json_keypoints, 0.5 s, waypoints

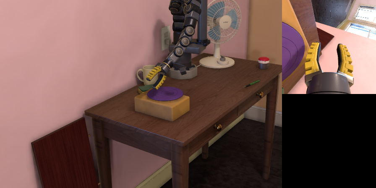R 560 85 164, 77 -34 -54, 49 -22 84, 40. Camera 2009 788 757, -82 -43 -37, -45 89 -5
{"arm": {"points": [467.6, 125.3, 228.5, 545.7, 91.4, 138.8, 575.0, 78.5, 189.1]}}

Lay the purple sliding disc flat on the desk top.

{"arm": {"points": [306.7, 197.9, 199.9, 397.2, 150.7, 130.8, 415.0, 141.0, 184.1]}}
